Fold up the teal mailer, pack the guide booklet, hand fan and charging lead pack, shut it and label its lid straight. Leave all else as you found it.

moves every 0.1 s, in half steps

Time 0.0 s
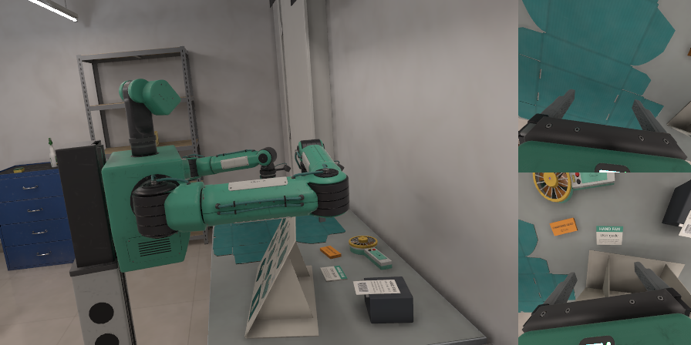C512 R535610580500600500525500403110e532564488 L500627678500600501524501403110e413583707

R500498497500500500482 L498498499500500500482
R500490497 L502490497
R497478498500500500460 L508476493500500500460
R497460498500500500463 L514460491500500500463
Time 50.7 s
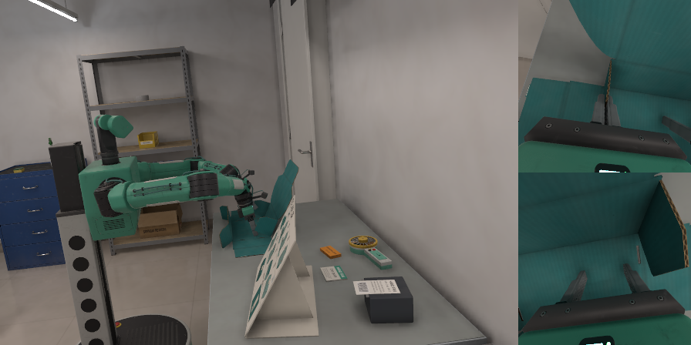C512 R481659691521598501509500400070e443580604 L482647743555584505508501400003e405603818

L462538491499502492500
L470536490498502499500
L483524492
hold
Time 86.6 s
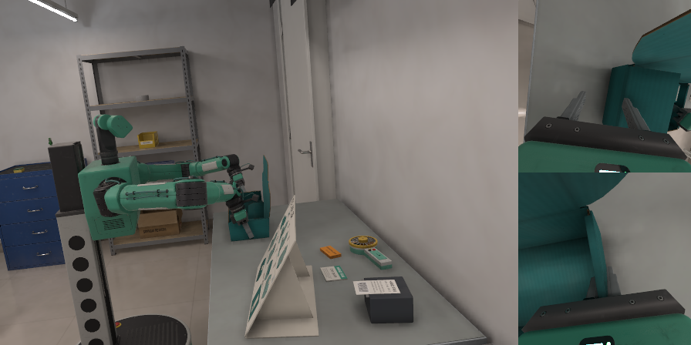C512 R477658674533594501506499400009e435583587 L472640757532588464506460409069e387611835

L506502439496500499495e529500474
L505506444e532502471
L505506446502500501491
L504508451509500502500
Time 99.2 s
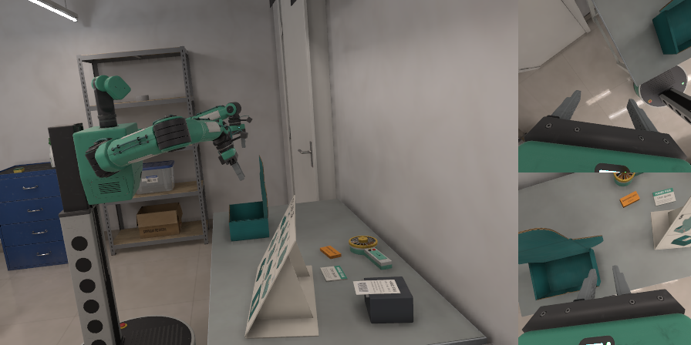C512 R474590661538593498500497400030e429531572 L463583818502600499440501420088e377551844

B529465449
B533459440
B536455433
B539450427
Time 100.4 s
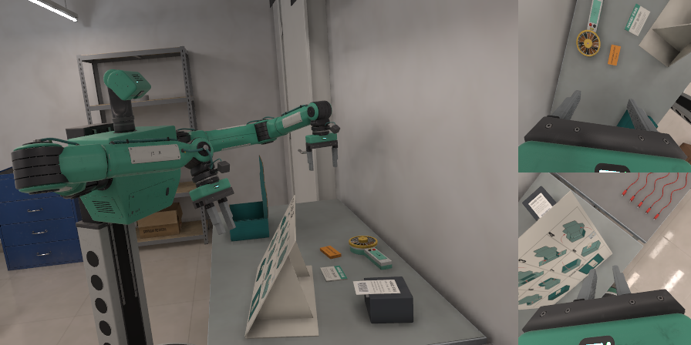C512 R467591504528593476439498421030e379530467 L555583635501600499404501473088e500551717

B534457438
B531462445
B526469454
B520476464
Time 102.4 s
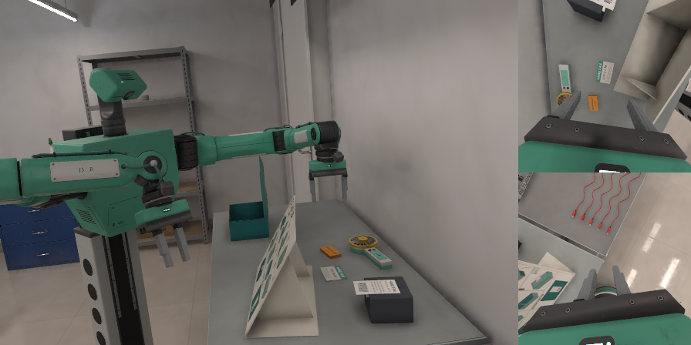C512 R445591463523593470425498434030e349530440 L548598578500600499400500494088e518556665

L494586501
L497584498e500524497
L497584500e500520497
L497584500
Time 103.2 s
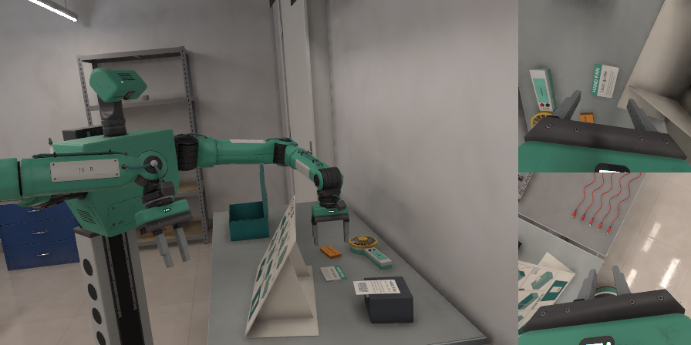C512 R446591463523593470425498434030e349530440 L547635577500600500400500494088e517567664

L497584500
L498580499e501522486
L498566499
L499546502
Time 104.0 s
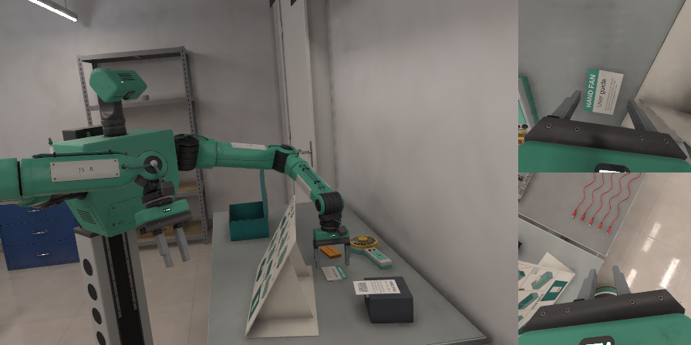C512 R446591463523593470425498434030e349530440 L547653577500600500400500494088e517573662

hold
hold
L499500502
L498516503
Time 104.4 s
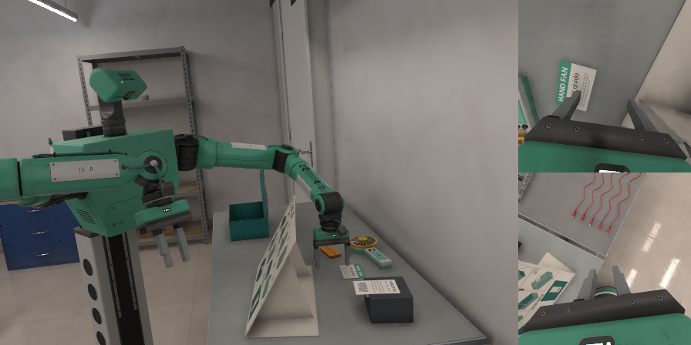C512 R446591463523593470425498434030e349530440 L548653577500600500400500494088e517573662

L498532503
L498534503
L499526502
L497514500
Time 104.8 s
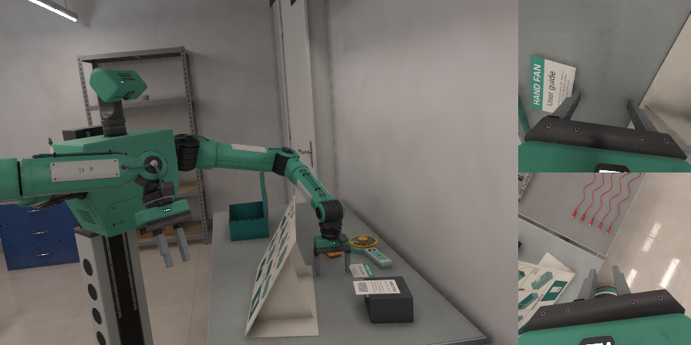C512 R446591463523593470425498434030e349530440 L547660578500600500400500494088e517576661

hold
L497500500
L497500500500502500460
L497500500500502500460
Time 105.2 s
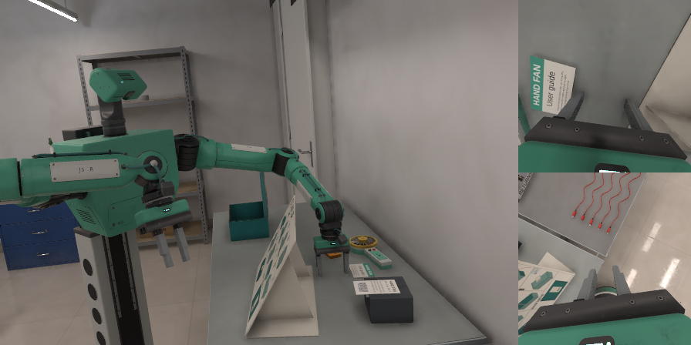C512 R446591463523593470425498434030e349530440 L548660578501600500400501495076e517576661

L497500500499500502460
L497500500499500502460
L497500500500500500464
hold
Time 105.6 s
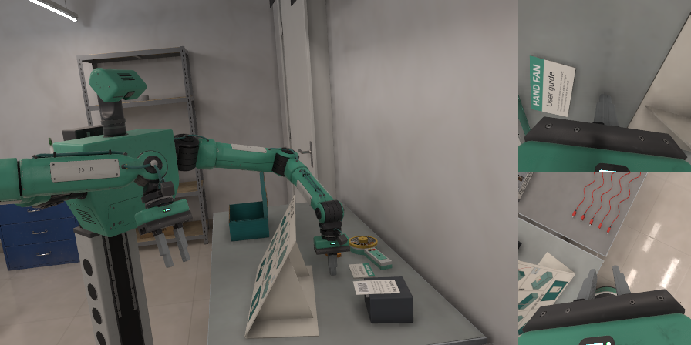C512 R446591463523593470425498434030e349530440 L547660578500600500400500495000e517576661

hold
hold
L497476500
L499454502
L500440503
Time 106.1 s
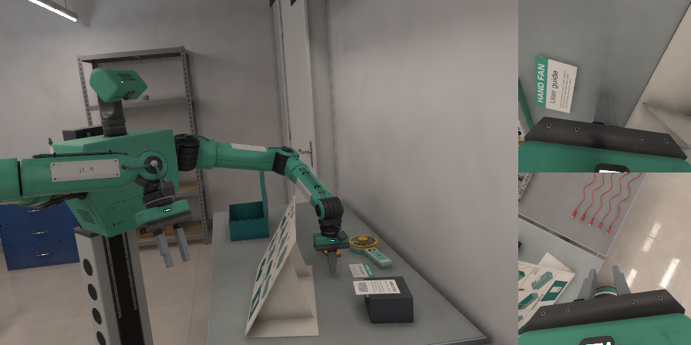C512 R446591463523593470425498434030e349530440 L548656578500600500400500495000e517575662

L503446502500500500522
L523460500500502500500
L542480501500506500540
L550494500500508500523
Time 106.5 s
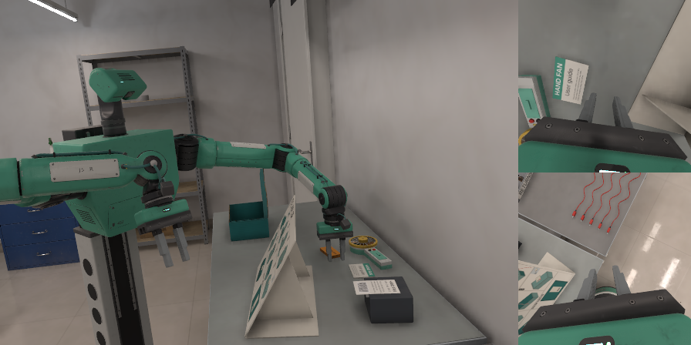C512 R445591463523593470425498434030e349530440 L552648578500600500400500497040e517572662

L553496500500508500526
L553496500500506500500e508496473
L553496500498506499523
L551498498498506499500
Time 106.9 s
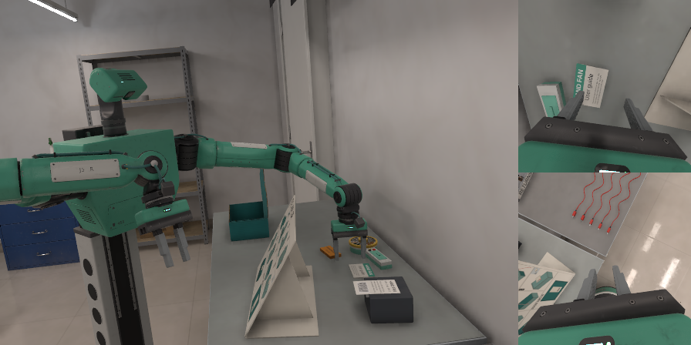C512 R446591463523593470425498434030e349530440 L564648578500600500400500502087e519572657

L550498500500506500500
L530498500
hold
hold
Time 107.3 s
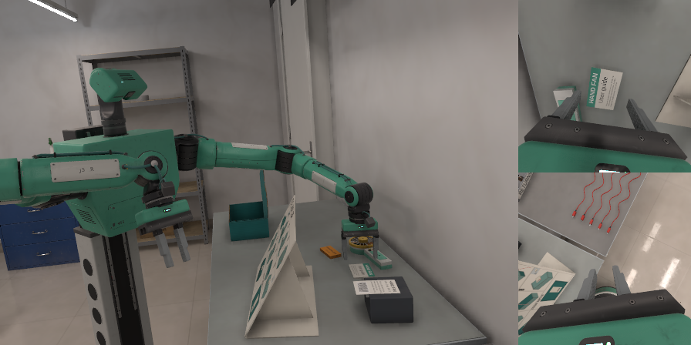C512 R446591463523593470425498434030e349530440 L571648578499600500400499505087e520572653

hold
L499522502
L500544503
L499548502
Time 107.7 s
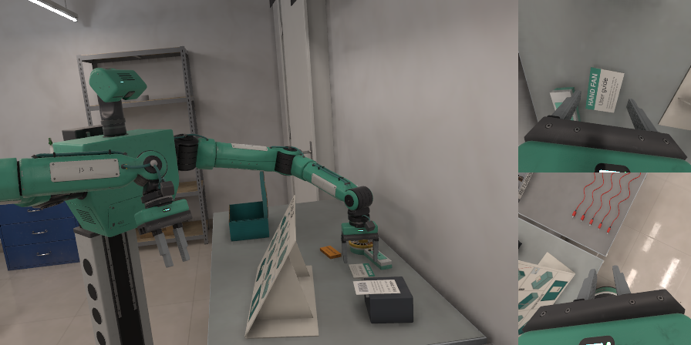C512 R445591463523593470425498434030e349530440 L571652578500600500400500504087e519574652

L499538502
L499530502
L496524502
L497512500
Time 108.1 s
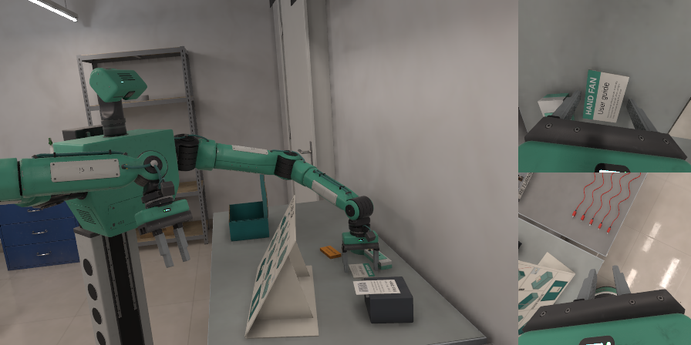C512 R446591463523593470425498434030e349530440 L571660579500600500400500505087e519578651

hold
hold
L497502500500500500460
L497502500500500500460
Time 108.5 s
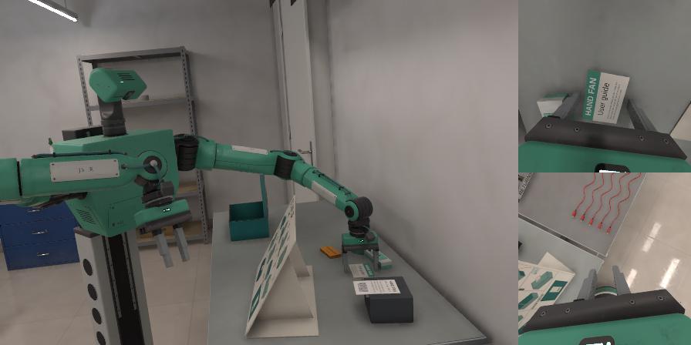C512 R445591463523593470425498434030e349530440 L571660579501600500400501504077e519578651

L497502500499500502460
L497500500499500502490
L497502500500502500490
L497502500500502500490
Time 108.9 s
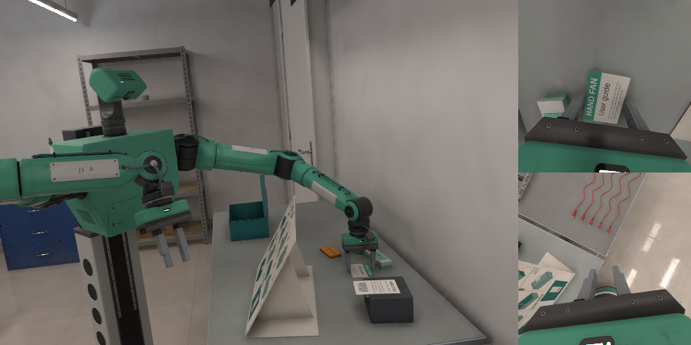C512 R445591463523593470425498434030e349530440 L571660579501600500400501505069e519578651

hold
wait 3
L497482500
L497460500
L499432502e506472505
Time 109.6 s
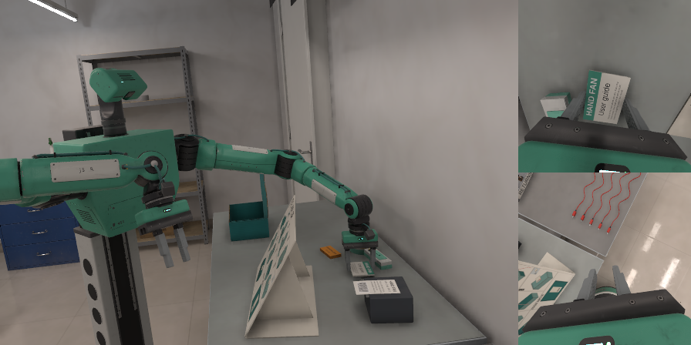C512 R446591463523593471425498434030e349530440 L571657578501600500400501505069e519577652

L498416503e507464508
L497406500e506462509
L493408500
L485408494500496500500
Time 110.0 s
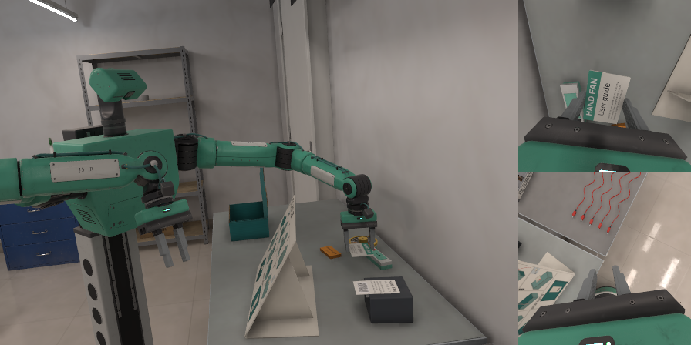C512 R446591463523593470425498434030e349530440 L571638578501600500400501505069e520569656

L477414488500494500500
L469416482500490500500
L460422477502488501500
L456424475502488501500
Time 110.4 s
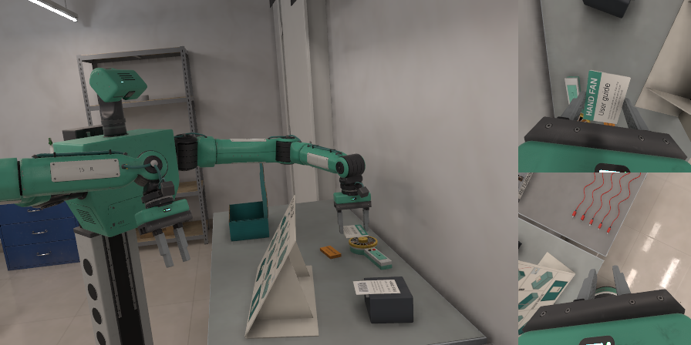C512 R446591463523593470425498434030e349530440 L565621575501600500400501498069e520564657

L456424472500488500500e506474485
L455424474500488500500e505474486
L455422474500488500500e506474482
L455424474502488501500e506476479
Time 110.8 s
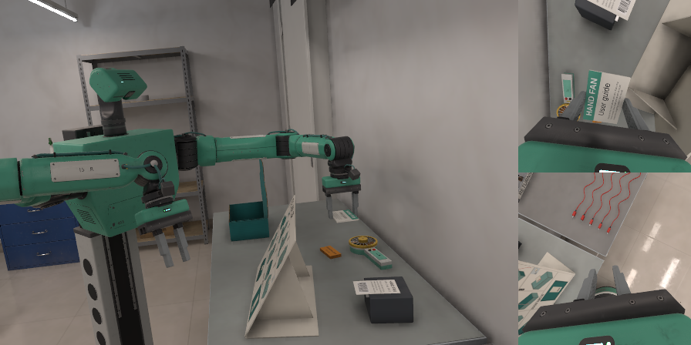C512 R446591463523593470425498434030e349530440 L557608570501600500400501490069e521558655

L455424474502488501500e506476475
L455426474500486500500e506476475
L450428473500486500500
L446434469500486500500
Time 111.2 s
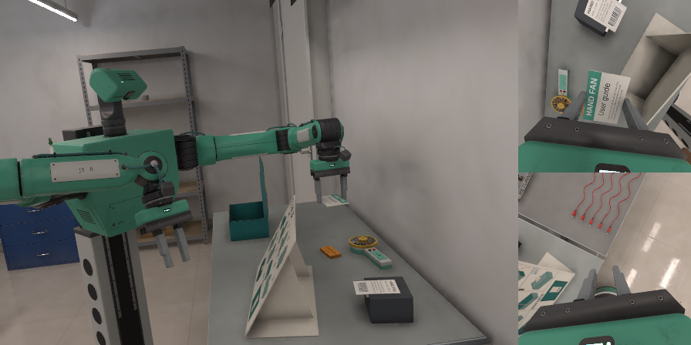C512 R446591463523593470425498434030e349530440 L546590563501600500402501479069e522553651

L438444463500486500500
L431458458500486503500
L430470457500486503500
L426482455500486500500e504488458
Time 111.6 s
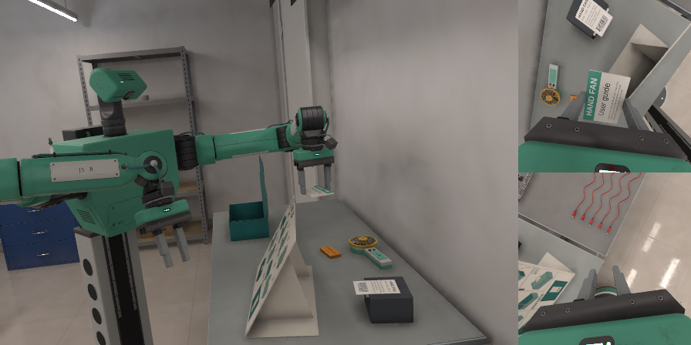C512 R446591463523593470425498434030e349530440 L533581554500600500405500469069e523550643

L422494454500486500500
L422504454500486500500
L424510455500488500500
L424512455499488502500
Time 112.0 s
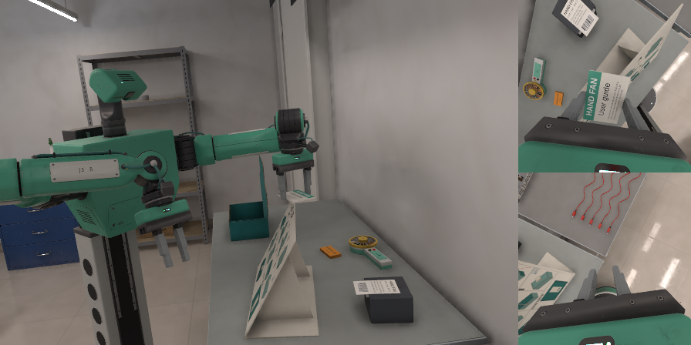C512 R445591463523593470425498434030e349531440 L517582544501600501409501460069e524549634

L422512454499488502500
L424512455500488500500
L424512455500488500500e496498442
L424512455499486502500
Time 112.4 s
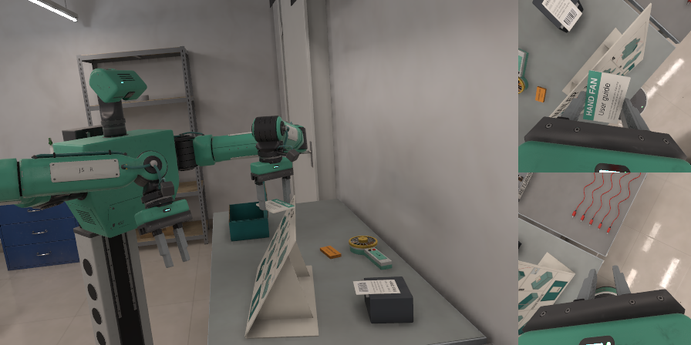C512 R445591463523593471425498434030e349530440 L501585534501600500413501451069e523549622

L424512455499486502500
L424512455500488500500
L424512455500488500500
L424512455500488500500
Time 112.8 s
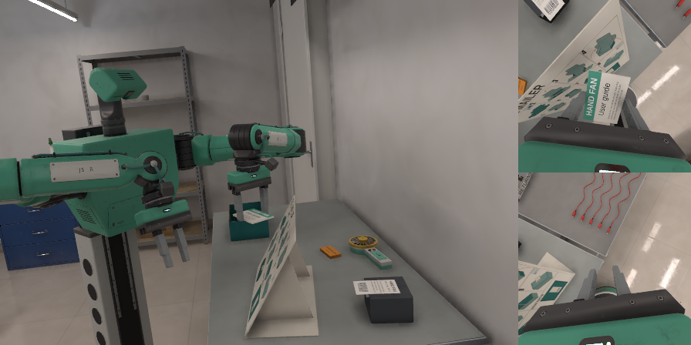C512 R445591463523593471425498434030e349530440 L485587524500600500418501443069e521550607

L424512455499488502500
L424510455499488502500e476496432
L427512458500488500500e473496432
L441508466498490499500
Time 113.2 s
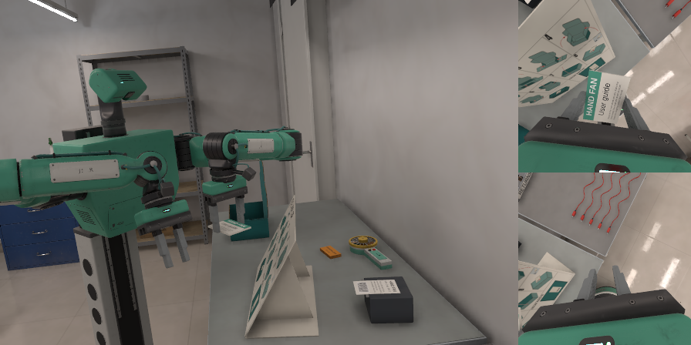C512 R445591463523593471425498434030e349531440 L470590514500600501423501436069e515549593

L456506475497492500500
L477502490499496502500
L493500500
hold
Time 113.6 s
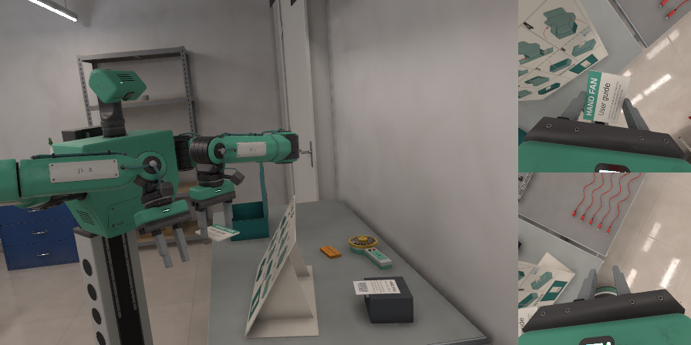C512 R445591463523593471425498434030e349531440 L464591510500600500426500433069e513550587

hold
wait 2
L499498504
L501498506
hold
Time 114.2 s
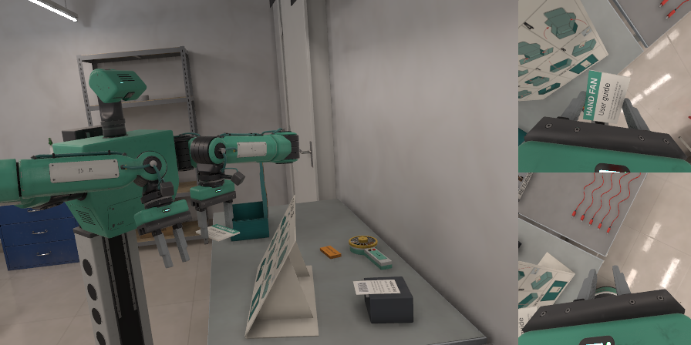C512 R445591463523593471425498434030e349531440 L464591510500600500426500433069e513550588

hold
hold
B499501502
B495506508
B489512517
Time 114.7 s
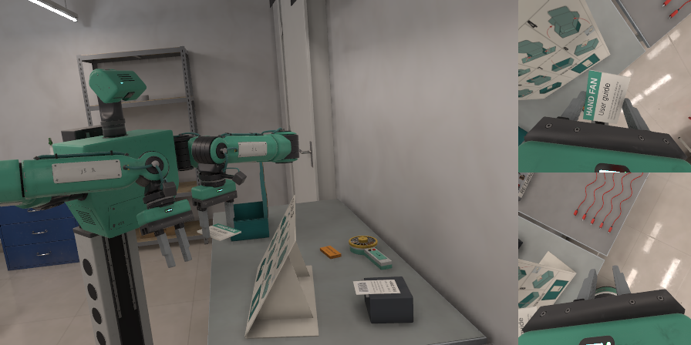C512 R447591465524593471426498433030e350531441 L465592513500600501427500432069e513550590

B482519527
B476525537
B471531545
B466535552
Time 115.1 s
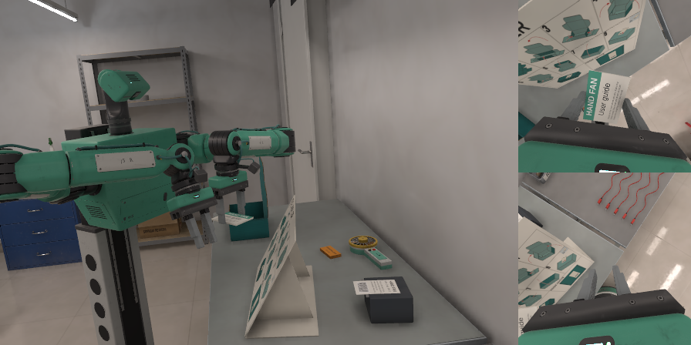C512 R461591492527593474434498425030e366530454 L473591541500600500435500424069e512550619

B462540559
B457544566
B454546570
B451548574
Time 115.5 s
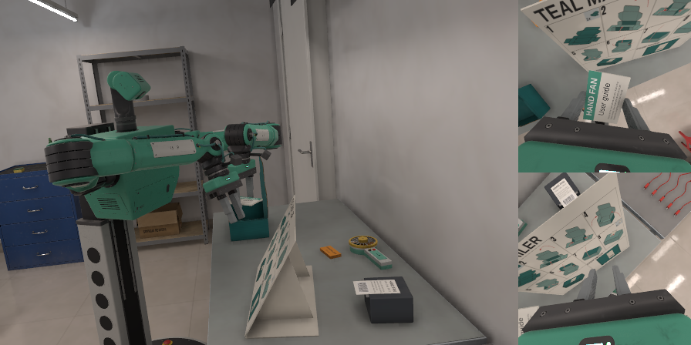C512 R477591537531593480450498414030e389531481 L479591588500600500451500413069e503550670

B450550576
B449551577
B448551577
B449550576
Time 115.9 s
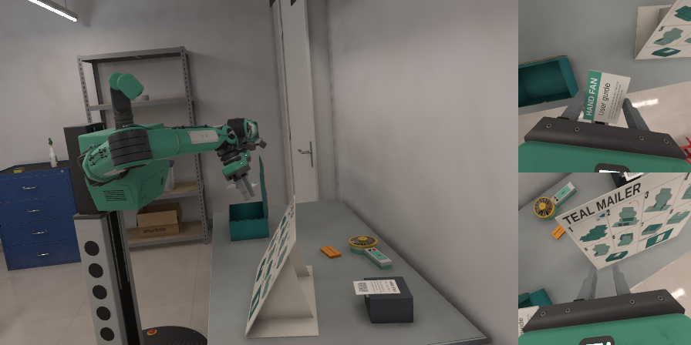C512 R484591593535593487471498404030e411531518 L475591643500600500472500404069e480550728

B452548573
B455545569
B457543565
B462539558
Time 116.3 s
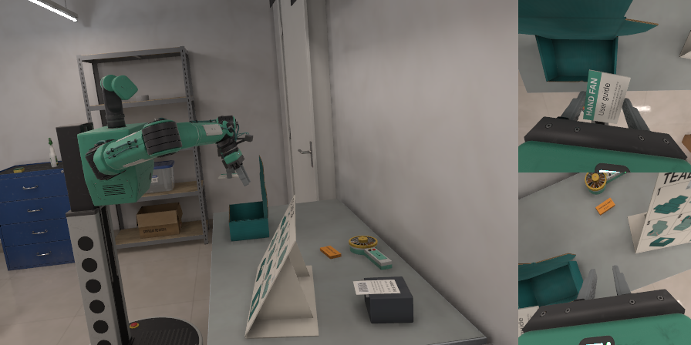C512 R479591643537593494490498401030e423531555 L460591690500600500491500400069e447550775

B467534551
B472529543
B478524535
B484518526
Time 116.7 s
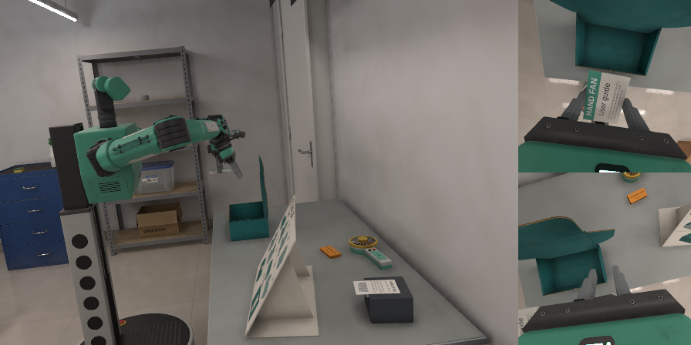C512 R471591672538593499502498400030e427531581 L447591716500600500503500400069e422550801

B490511516
hold
hold
hold
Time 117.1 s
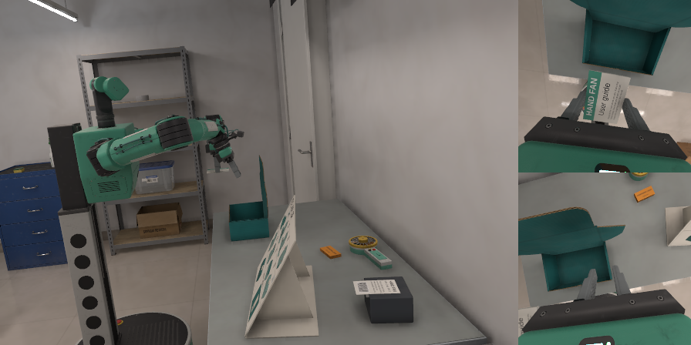C512 R470591675537593500504498400030e427531586 L445592720500600500505500400069e416550807

hold
hold
hold
hold
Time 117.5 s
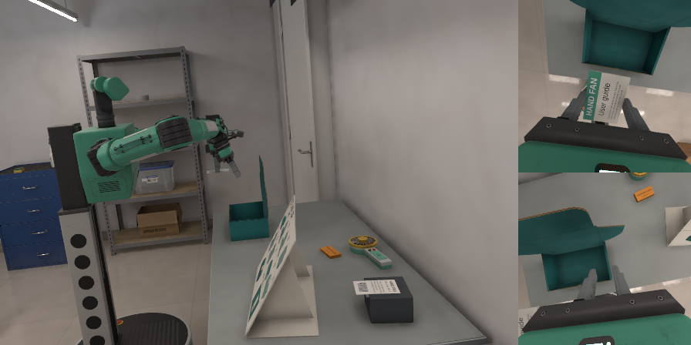C512 R470591675538593500504498400030e427531586 L445591720500600500505500400069e416550806

hold
hold
R497504500e503508502 L497506500e500508500
R496516502e503520502 L496518502e500522500
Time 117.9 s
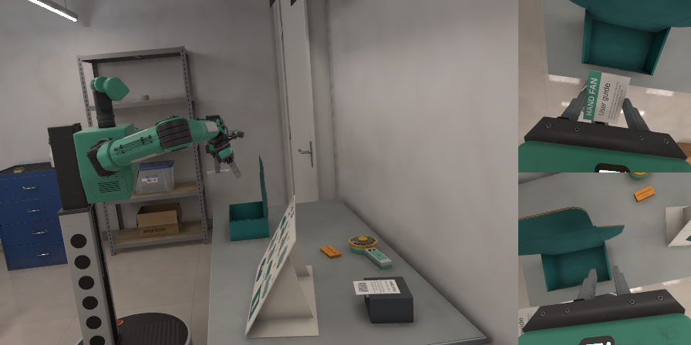C512 R470592675538593500504498400030e427531586 L445592720500600500505500400069e416550806

R496532502e503534502 L496532502e500534500
R499544502e503542502 L499542502e500542500
R499544502e503542502 L499542502e500542500
R497540500e503540502 L497540500e500542500
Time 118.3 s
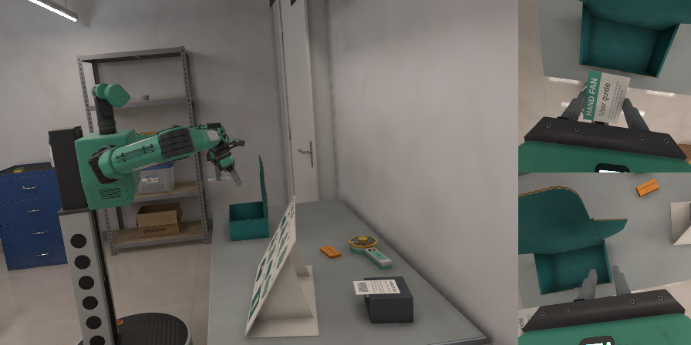C512 R470601675537593500504498400030e427539586 L445602720500600500505500400069e416558806

R496530502e502534501 L497530500e500536500
R497530500e500536503 L497532500e500536500
R497536500e500542503 L499536502e500542500
R497542500e503548502 L499542502e500548500
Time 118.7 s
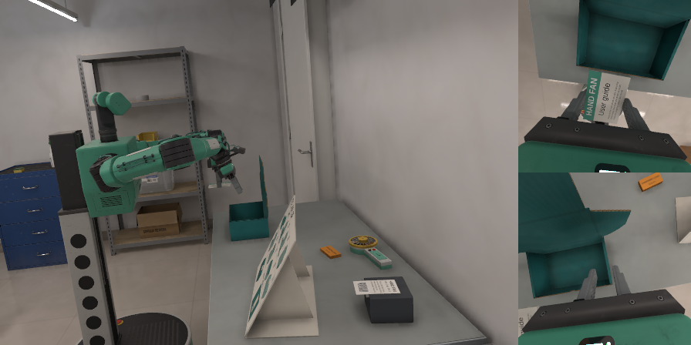C512 R470609675538593500504498400030e427547586 L445610720500600500505500400069e416566806

R499536502e503540502 L499536502e500540500
R499532502e502536504 L496532502e500534500
R496534502e500540503 L496534502e500540500
R496542502e502546501 L497542500e500548500
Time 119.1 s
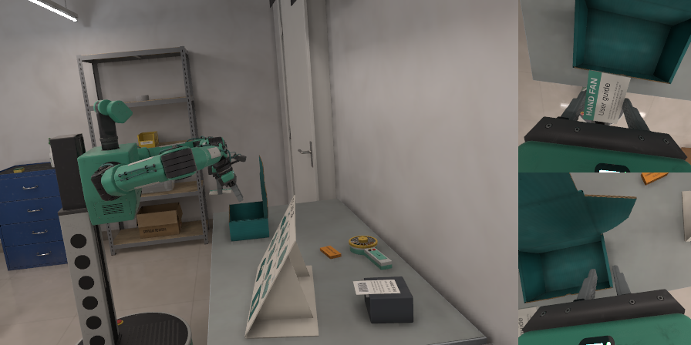C512 R470617675538593500504498400030e427555586 L445618720500600500505500400069e416575807

R499544502e503546502 L499544502e501548498
R499538502e503542502 L499540502e500542500
R497530500e502538501 L497532500e500536500
R497522500e499532502 L497522500e501530498
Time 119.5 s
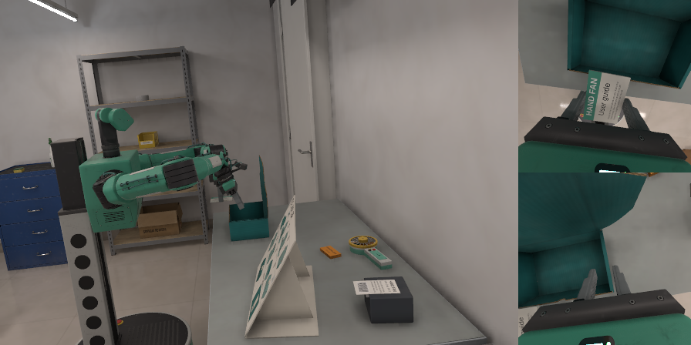C512 R470625675537593500504498400030e427564586 L445626720500600500505500400069e416583806

R497510500e500520503 L497510500e500518497
hold
hold
hold
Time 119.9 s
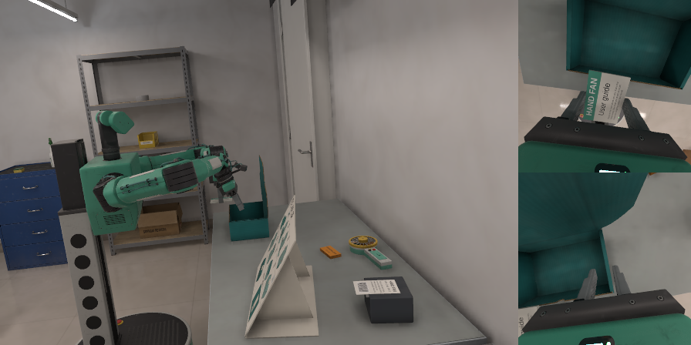C512 R470626675538593500504498400030e427566586 L445627720500600500505500400069e416585806

R499500502
R497500500 L500500503
R490498487 L516500502
R482496471 L536504502
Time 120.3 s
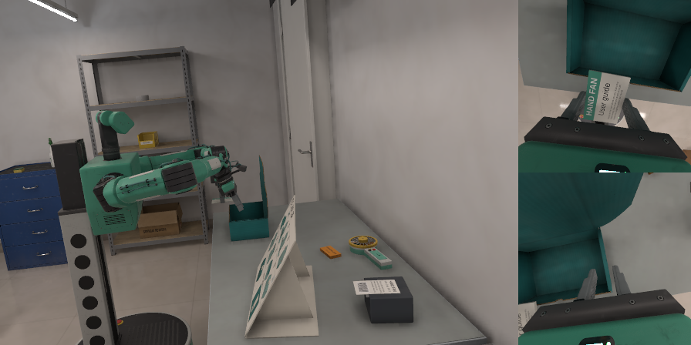C512 R469626673538593499504498400030e426566585 L447627720500600500505500400069e416585806

R470492450 L563508502
R462492434 L585512504
R457492428 L589520504
R455492426e436512435 L580530503500498497500
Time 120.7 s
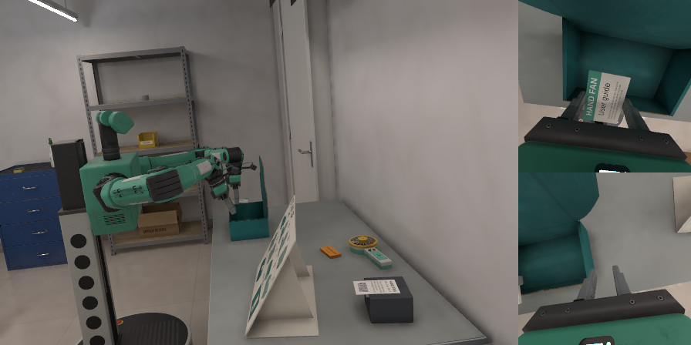C512 R461625659538593500504498400030e416569572 L465631721499600500505500400069e418587801

R455492426 L555544504
R456492429 L525556504e506522489
R463492442e442522451 L508562503e501528496
R472494457e457514468 L502562501e500534497
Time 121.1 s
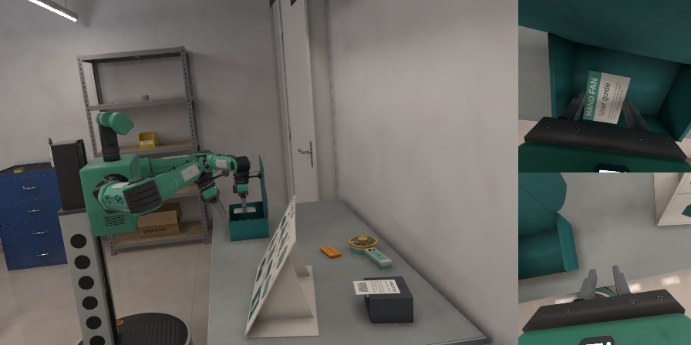C512 R453623646538593500504499400030e402574559 L470643721500600500506500400069e419592798

R485496476 L499564502e498534499
L497566500500500500500
L497552500
L497536500
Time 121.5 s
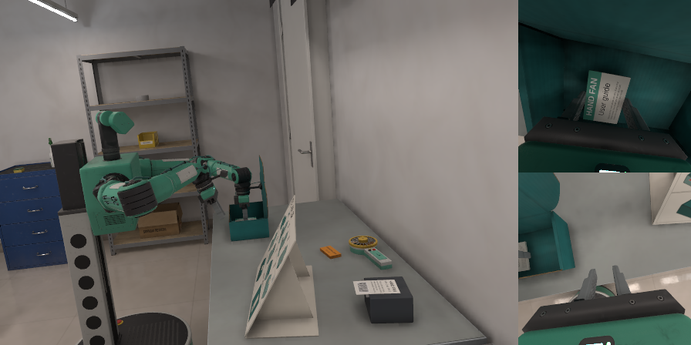C512 R452623644537593500504498400030e398574557 L470655721500600500506500400069e419599798

L499526502
L499522502
L498514503
hold
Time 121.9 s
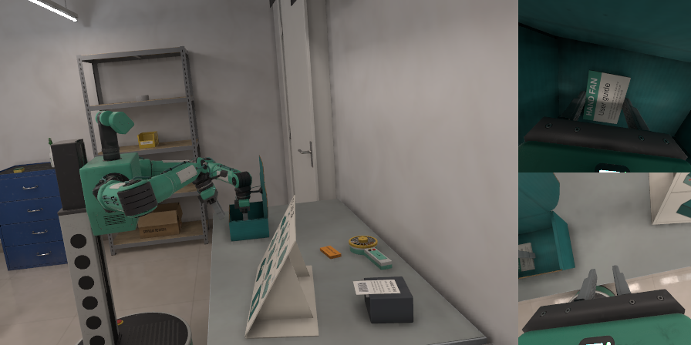C512 R452623643537593500504498400030e398574557 L470659721500600500506500400069e419602798

hold
L497498500
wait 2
R498496503
R496496505
hold
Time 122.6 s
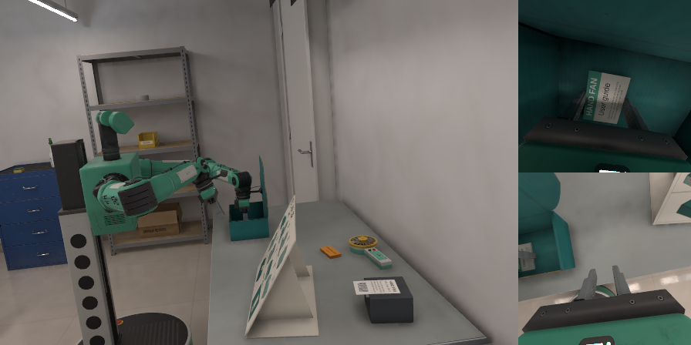C512 R452623644537593500504498400030e399574557 L470659721500600500506500400069e419602798

R498498503
hold
hold
L499498502500500500511
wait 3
